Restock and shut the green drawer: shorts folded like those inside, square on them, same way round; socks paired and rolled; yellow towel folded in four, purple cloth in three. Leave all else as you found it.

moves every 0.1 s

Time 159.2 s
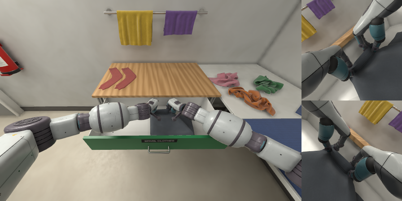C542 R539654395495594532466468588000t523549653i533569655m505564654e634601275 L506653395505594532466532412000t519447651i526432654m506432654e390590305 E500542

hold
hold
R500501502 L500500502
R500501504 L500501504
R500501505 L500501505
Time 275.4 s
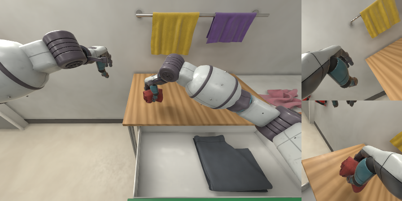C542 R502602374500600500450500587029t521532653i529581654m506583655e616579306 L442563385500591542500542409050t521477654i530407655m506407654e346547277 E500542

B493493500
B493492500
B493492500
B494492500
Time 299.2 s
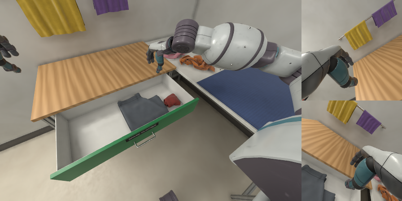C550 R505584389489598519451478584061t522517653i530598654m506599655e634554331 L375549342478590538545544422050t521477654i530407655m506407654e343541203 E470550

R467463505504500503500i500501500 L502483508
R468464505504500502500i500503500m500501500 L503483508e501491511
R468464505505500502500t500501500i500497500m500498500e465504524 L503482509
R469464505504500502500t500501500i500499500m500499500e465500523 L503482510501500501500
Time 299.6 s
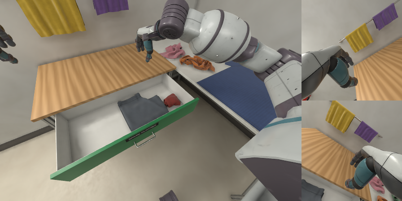C550 R490567392485595526452470583059t521518653i530597655m506598655e620558341 L376541346477589539545545423050t521477654i530407655m506407654e344538208 E470550

R469464506504500502500t500508499i500495499m500497499e463498523 L503481510
R469464506504500502500t500501500i500498500m500499500 L503481510502500501500
R470464506504500502500t500501500 L503480511
R470463506504500502500t500509499i500494500m500496500 L503479512
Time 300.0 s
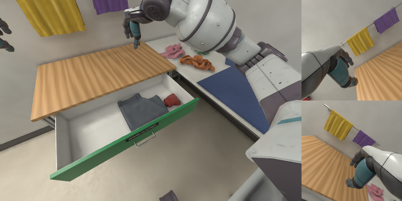C550 R477551394482594530453465581053t521521653i530594655m506596654e604557351 L377532350476588541544547424050t521477654i530407655m506407654e345535214 E470550

R470464506503500502500t500501500i500499500m500499500 L504479513501500501500
R470464506503500502500t500503500i500498500m500499500 L504478513502500501500
R471464506504500502500t500496500i500503500m499500500e465486514 L503478514e505488514
R471464506504500502500t500498500m500499500e467484512 L502478515
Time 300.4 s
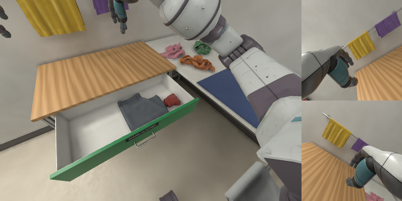C550 R465537397480592534454461580047t521525653i530591655m506594654e588553357 L379524355476588542544548424050t521477654i530407655m506407654e347531221 E470550

R472464507504500502500e468484510 L503477515502500501500
R472464507504500502500 L504476516
R473464507504500502500 L503475517502500501500
R473465507504500502500 L503476517
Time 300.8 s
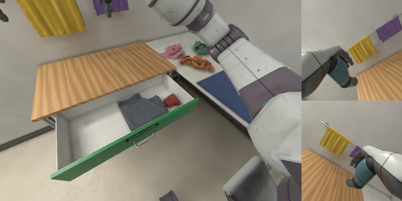C550 R453522400478590538455456578049t521523653i530593654m506593654e573546362 L380515362475587543543550425050t521477654i530407655m506407654e349526229 E470550

R473464508504500502500 L503476517502500501500
R473464508504500502500e470480504 L503474518
R474464507504500503500e472480503 L503473519502500501500
R475464507504500503500e473479502 L503473519e509484520
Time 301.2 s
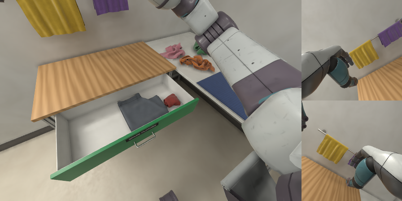C550 R440504404475587543456451575049t521523653i530593654m506593654e559537364 L381502371474586545543552426050t521477654i530407655m506407654e353521237 E470550

R477467508504500502500 L503475518501500501500e510485517
R486478505 L503484512e507489511
R495493501 L501495504e502497503
hold
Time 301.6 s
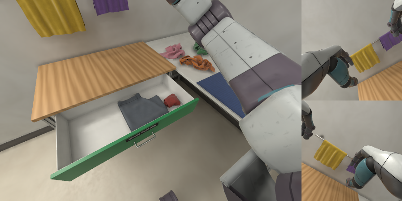C550 R434495406474585545457448574049t521523653i530593654m506593654e552531364 L382495376474585545543552426050t521477654i530407655m506407654e356516242 E470550

hold
hold
hold
E508491
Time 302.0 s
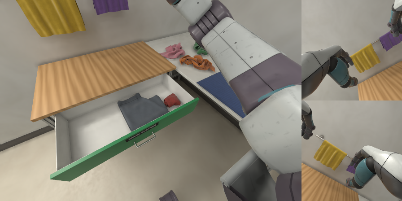C550 R434495406474585546457447573049t521523653i530593654m506593654e552531363 L382495376474585546542553426050t521477654i530407655m506407654e356516242 E470550

E531467
E561435
E588407
E598395
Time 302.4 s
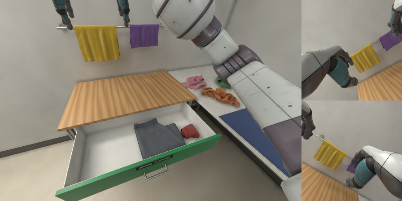C534 R480500414486585551477447582049t521523653i530593654m506593654e584537343 L423500398486585551522553418050t521477654i530407655m506407654e363521275 E485534

E589405
E561435
hold
hold
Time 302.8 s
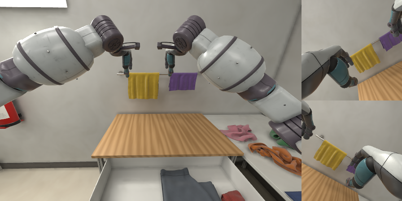C519 R528506411500585553499447585049t521523653i530593654m506593654e610543316 L468506410499585553501553415050t521477654i530407655m506407654e379527307 E499519

hold
hold
hold
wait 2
B505501500
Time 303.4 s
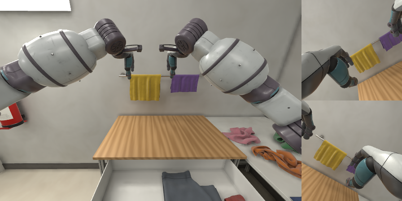C518 R530506411500585553500447585049t521523653i530593654m506593654e611543314 L470506411500585553500553415050t521477654i530407655m506407654e380528308 E500518

B516503500
B529506500
B542509500
B552511501
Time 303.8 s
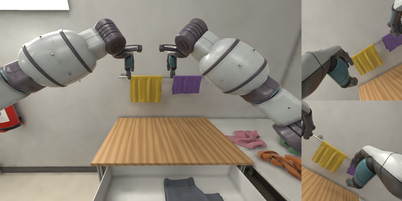C518 R530506411500585553500447585049t521523653i530593654m506593654e611543313 L470506411500585553500553415050t521478654i530407655m506407654e381528307 E500518

B559512501
L500501502500500500500 B562513500
B562513500
B559512500
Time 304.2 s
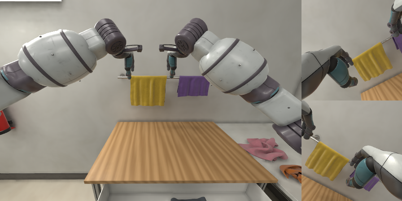C518 R530507411500585553500447585049t521523653i530593654m506593654e612543311 L470506411500585553500553415050t521477654i530407655m506407654e381527305 E500518

B553511501
B545509500
B534507500
B522505500
